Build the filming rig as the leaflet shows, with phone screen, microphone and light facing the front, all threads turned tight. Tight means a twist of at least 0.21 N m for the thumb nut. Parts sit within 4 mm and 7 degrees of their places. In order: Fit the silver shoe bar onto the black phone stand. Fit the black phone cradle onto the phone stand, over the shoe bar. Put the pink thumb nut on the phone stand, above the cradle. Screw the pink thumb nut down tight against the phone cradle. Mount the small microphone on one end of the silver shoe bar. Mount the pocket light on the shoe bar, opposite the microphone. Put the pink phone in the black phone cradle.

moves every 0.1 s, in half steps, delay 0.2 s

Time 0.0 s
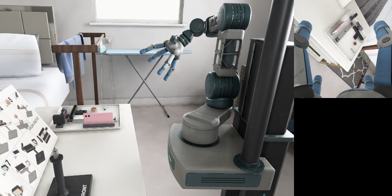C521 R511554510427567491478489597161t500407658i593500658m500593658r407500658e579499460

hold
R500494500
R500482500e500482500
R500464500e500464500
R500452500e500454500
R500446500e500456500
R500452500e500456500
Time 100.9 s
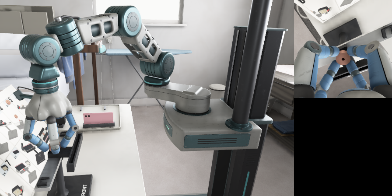C521 R438585381500600500585500552028t500476655i525500656m500523656r478500656e481503436

hold
hold
R500500500500502500500t500500501i496500499m500495499r504500499
Rt500504498i488500495m500489495r511500495
R500500500500502500500t500508496i483500492m500483492r516500492
R499500498500506500500t500509496i485500493m500484492
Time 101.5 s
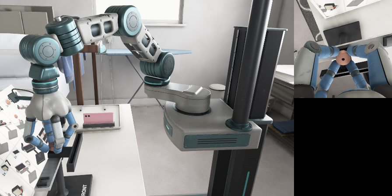C521 R438585381500600500579500561027t500476656i524500656m500522656r478500656e481503436

R499500498500516500500t500508497r515500493
R499500498500532500500
R500498500500562500500t500509496i483500492m500482491r517500492e502502503
R500500500500590500500t500511495i480500490m500480489r520500490
R500500500500604500500t500513494i478500488m500477487r522500488
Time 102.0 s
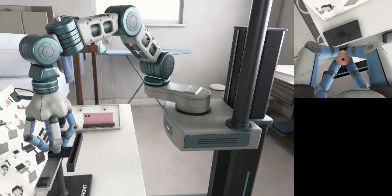C521 R438585381500600500586499551025t500477655i523500655m500521655r479500655e481503436

R500500500500606500500
R500498500500608500500
R500498500500608500500e499504498
R500500500500608500500
R503500501500608500500
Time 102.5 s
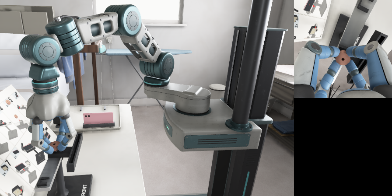C521 R437585381500600500590500457024t500477655i522500655m500520655r479500655e481503436

R503498501502608499500
R503498501501608497500
R503498501499606498500
R503498501500606500500e500502500
R503498501500608500500
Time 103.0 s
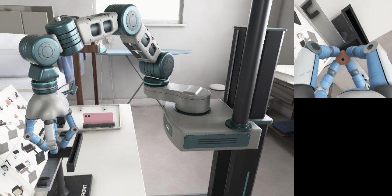C521 R437585381500600500516500401024t500477655i522500655m500521655r479500655e481502436

R504498500500608500500
R504498500500608500500
R503498498499606498500
R503498498499606498500e498502501
R503498498499606498500
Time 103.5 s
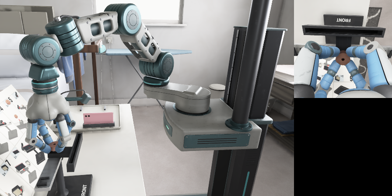C521 R437585381500600500428500431024t500478655i522500655m500521655r479500655e481501436

R503498498500608500500
R503498498500608500500
R503498498500606500500
R502498496500606500500i479499489m499478488r523499488e502500499
R502498496500608500500
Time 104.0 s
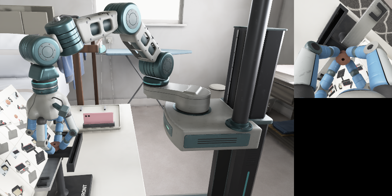C521 R437585381500600500401500510024t500478655i522500655m500521655r479500655e481501436

R502498496498608501500
R502498496498606501500i479499489m499478487r522499487
R502498496498600501500
R501498497500564500500i479499489m499477487r522499487
R500498496500526500500
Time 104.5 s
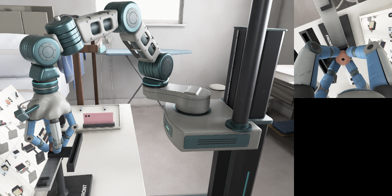C521 R437585381500600500452500587024t500478655i522500655m500521655r479500655e481500435

Ri479499489m499478488r522499488e498510501
Ri479499489m499477488r522499488
R501498497i479499489m499477487r522499487
Ri479499489m499477487r522499487
Ri479499489m499477487r522499488
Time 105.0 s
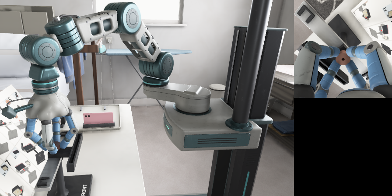C521 R437585381500600501479499598024t500478655i523500655m500521656r479500655e481501435

Rt500506497i489499495m499488494r512499494
Rt500501500i499500500m500501500r499500500
R501498497498496501500t500498500i502500500m500502500r498500500
Rm500501500
R501500497500492500500
R499500498500482500500
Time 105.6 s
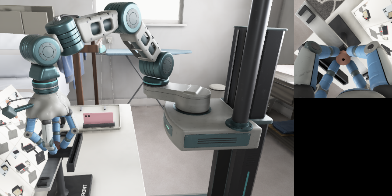C521 R437585381500600500478500598029t500476655i524500656m500524656r477500656e481501435

R500500500500456500500t500501500
R500500500500422500500i499500500m500498499
R500500500500396500500m500497499r501500500
R499500498500388500500
R499500498500386500500i498500499m500496498
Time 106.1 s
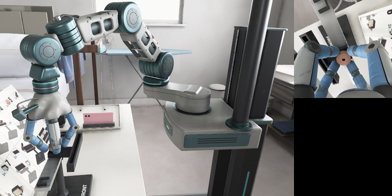C521 R438585381500600500441500581029t500476655i525500656m500525656r477500656e481501435

R499500498500386500500r502500499e497510499
R500500500500384500500i499500499m500496498
R502500499500384500500
R501500497500410500500t500501500m500496499
R501500497500454500500r503500499
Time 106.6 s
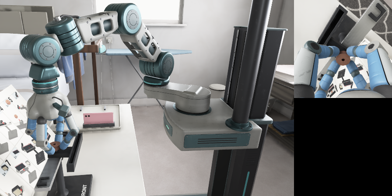C521 R437585381500600500402500481029t500476655i524500655m500524656r477500656e481502436

R502500499
Rm500496498
hold
Rt500495502i501500502m500501500r498500501
Rm500503501r496500501
Ri500500502
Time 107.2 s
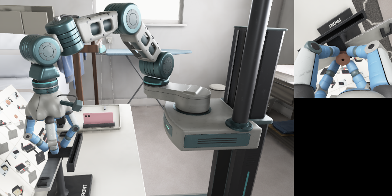C521 R437585381500600500408500462029t500476655i524500655m500524656r476500656e481501436

Rt500498501i498500501m500503501r498500501
R500500500500506500500i497500501r498500501
R498500501500526500500i496500501
R498500501500548500500i495500500
R500500500500562500500i495500500
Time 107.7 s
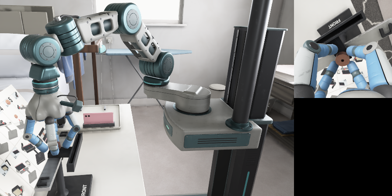C521 R438585381500600500406500465037t500471657i523500657m500527657r472500657e481501436

R500500500500564500500t500503499i494500498m500496499r505500499
R499500503500564500500t500511496i485500492m500485494r516500493e500502500
R498500504500560500500t500517492i475500485m500475488r526500487
R499498503500540500500t500516492i473500483m500475486r527500485
Rt500511494i473500483
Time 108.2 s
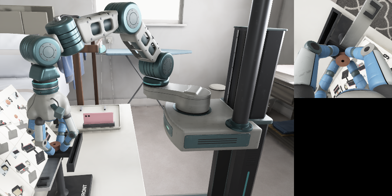C521 R437585380500600500403500523026t500479655i519500657m500523656r476500656e481501435

hold
hold
R501496502500522500500
R501496502499544498500
R501496502499554498500
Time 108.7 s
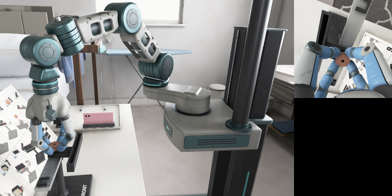C521 R437585380500600500405500532025t500479654i519500657m500523656r476500656e481501435

R501496502502556499500
R502496503502556499500
R502496503500556500500e499506503
R502496503500556500500
R504496502500556500500
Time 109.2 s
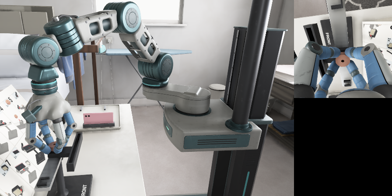C521 R437585380500600500431500573025t500479654i519500657m500523656r476500656e481501435

R504496502500556500500
R504496502500552500500
R504496502499534498500
hold
hold
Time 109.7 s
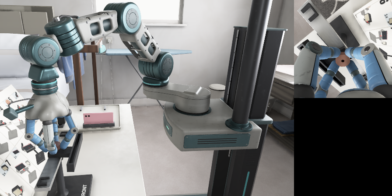C521 R437585381500600500475500597025t500479654i519500657m500523656r476500656e481501435

hold
Rt500505498i486500493m500488494r513500494
Rt500499500i499500500m500499500r499500500
R506496501500496500500t500498500i502500500m500502500r498500500
R506498501500494500500t500498500i502500500m500502500r498500500
R504498500502486499500
R502498499502472499500i499500499
R500500500500440500500t500501500
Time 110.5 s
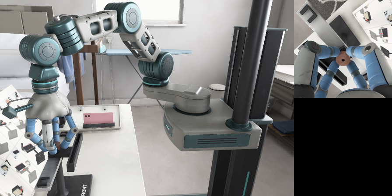C521 R437585381500600500474500597029t500477655i523500658m500525656r474500656e481501436

R500500500498408501500i498500499
R500500500500390500500i498500499
R502500499500386500500m500499500r501500500e502504503
R502500499500386500500i497500499
R501498502500386500500t500501500i497500499
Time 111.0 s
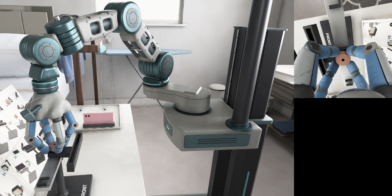C521 R437585381500600500418500557030t500477655i523500658m500526656r474500656e481501435

R498500501500386500500i499500499m500498499
R500500500500386500500e499508503
R501500502500386500500t500501499m500499499
R501500502500386500500i499500500
R500500500500386500500
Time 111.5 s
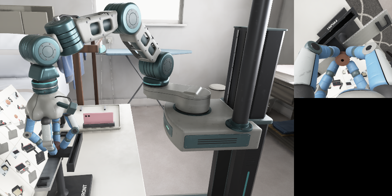C521 R438585381500600500405500469029t500477655i522500657m500525656r474500656e481502436

R499500498500386500500
R499500498500386500500
R499500498498386501500m500499500r500500499e502504503
R499500498498386501500t500502499
R499500498501386502500
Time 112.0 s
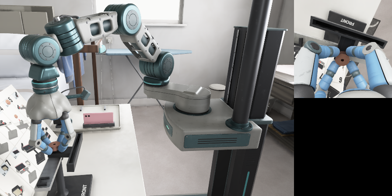C521 R438585381501600500477500403029t500477655i522500657m500525655r474500656e480502436

R499500498501386502500i498500499
R501500497500386500500e501506502
R499500498498386501500t500503499
R501500497498392501500
R501500497500430500500
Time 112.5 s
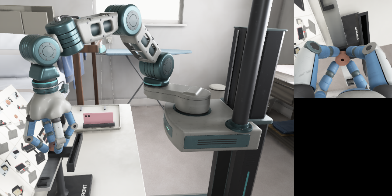C521 R438585381501600500571500429029t500477654i522500657m500525656r474500656e481503436

R500500496500472500500t500503499
hold
R502500496t500503499i497500499
Rr500500501
Rt500494503i500500501m500504502r501500502
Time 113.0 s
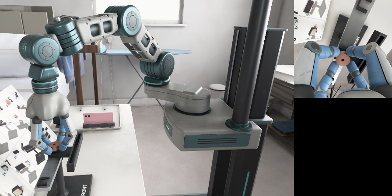C521 R437585381500600500596500473028t500478654i523500657m500525656r474500656e481503436

Rt500493503i501500500
R502500496500502500500r502500501
Rr504500500
R500500500500514500500r505500500
R500500500500534500500r505500500
R500500500500550500500t500501500i498500500m500498500r501500500
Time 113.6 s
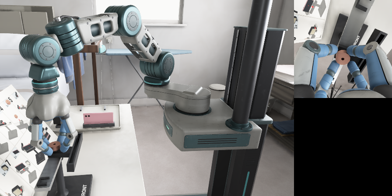C521 R438585381500600500596500472039t500471657i525500658m500528658r476500657e481503436

R500500500500558500500t500507497i488500495m500488495r511500495
R499500503500558500500t500514494i477500489m500478490r521500489
R498500501500558500500t500517492i472500484m500473486r527500484e501504502
R500498500500558500500m500480489
R500498500500558500500r527500484
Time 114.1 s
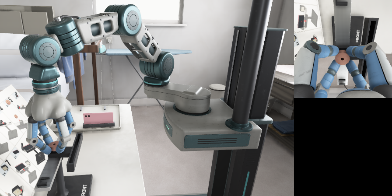C521 R438585381500600500577500436026t500476655i522500657m500520655r479500657e481502436

R501498502500558500500
R501498502500558500500
R501498502502546499500
R501498502502524499500
hold
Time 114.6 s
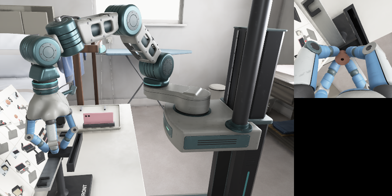C521 R437585380500600500535500406024t500476655i522500657m500519654r479500657e481502436

hold
R501498502500522500500
R501498502500544500500
R502498503500556500500
R502498503499556498500e499502506
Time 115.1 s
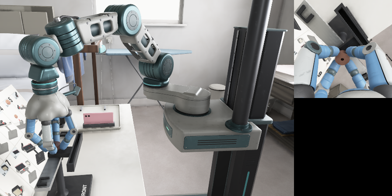C521 R437585380500600500515500401024t500476655i522500657m500519654r479500657e481502435

R502498503499556498500
R504498502500556500500
R504498502502556499500
R504498502502556499500
R504498502500556500500
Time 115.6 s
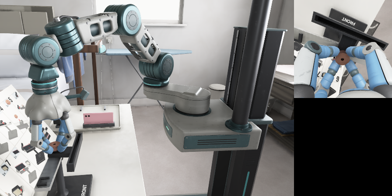C521 R437585381500600500470500405024t500477655i522500657m500519654r479500657e481502436

R506498501500552500500
R506498501499534498500
hold
hold
hold
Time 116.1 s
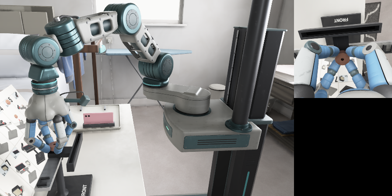C521 R437585381500600500431500428024t500477655i522500657m500519654r479500657e481501436

R504498500502520499500e500508500
R504498500502544499500
R506498501500554500500
R504498500500556500500
R504496500500556500500
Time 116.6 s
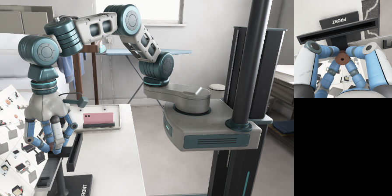C521 R437585381500600500417500444024t500477655i522500657m500519654r479500657e481502436

R506496499500556500500
R506498499499554498500
R506498499499554498500
R506496499500556500500
R505496497500552500500
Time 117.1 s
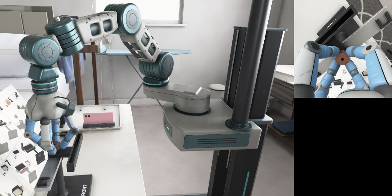C521 R437585381500600500401500486024t500477655i522500657m500519654r479500657e481502436

R505496497500532500500
R505496497500512500500t500512494i473499484m499481489r527499483
Rt500512495i473499484m499481490r527499483
hold
hold
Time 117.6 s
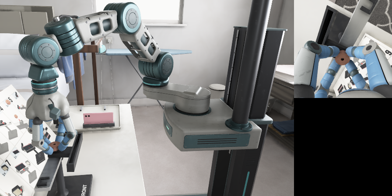C521 R437585381500600500402500521024t500477655i522500657m500519654r479500657e481501435

R505496497499520498500
R505496497499542498500e498504501
R505496497500554500500
R505496497500556500500i473499484m499481489r527499483
R504498495500556500500
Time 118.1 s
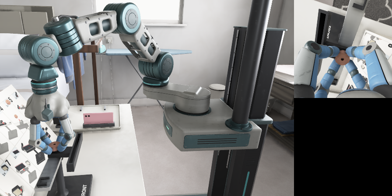C521 R437585381500600500410500544024t500477655i522500657m500519655r479500657e480501436

R504496495500554500500
R504496495498554501500i473499484m499481489r527499483
R504496495498556501500i473499484m499481489r527499483
R504496495500556500500i473499484m499481489r527499483
R503496493500552500500i473499484m499481489r527499483e502502499
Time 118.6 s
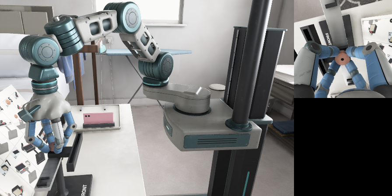C521 R437585381500600500443500582024t500477655i522500657m500519655r479500657e481500436

R503496493500532500500i473499484m499481489r527499483
R503496493498512501500i473499484m499481489r527499483
Ri473499484m499481489r527499483
Ri473499484m499481489r527499483
Ri473499484m499481489r527499483
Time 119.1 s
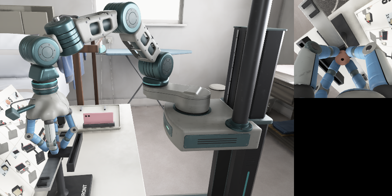C521 R437585381500600500466500594024t500477655i522500657m500519655r479500657e481501435

Rt500506497i486500493m499490495r514500492
Rt500499500i501500500m500499500r501500500
R503496493500496500500t500498500i502500500m500502500r498500500
Rt500498500i502500500m500502500r498500500
R501498494500490500500
R501500497500482500500t500501500
R500500500500458500500
R500500500500422500500
